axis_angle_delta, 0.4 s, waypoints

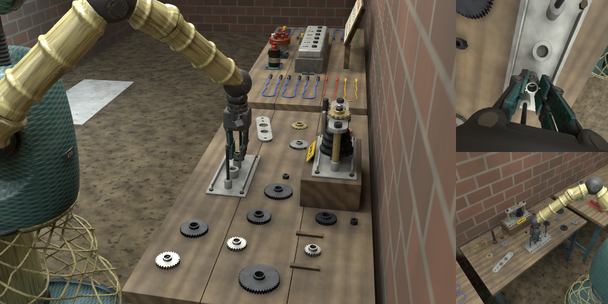R 655 234 64, -2 0 -100, -100 0 2, 23. Base. Camera 971 -1181 784, -21 87 -44, 97 23 -3

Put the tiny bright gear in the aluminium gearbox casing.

position: -0.1 0.0 -0.6; gripper: 0.9
